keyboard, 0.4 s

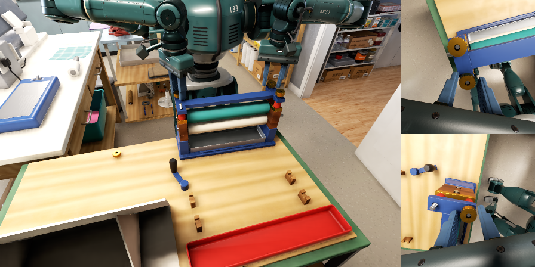R -68 327 563, 0 100 0, -58 0 81, 34. L 223 326 620, 0 100 0, -96 0 26, 33. Base. Camera 548, 0 66 75, 100 1 0

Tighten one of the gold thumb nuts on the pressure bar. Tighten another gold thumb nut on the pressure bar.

R> a1 q50 L> w1 q50
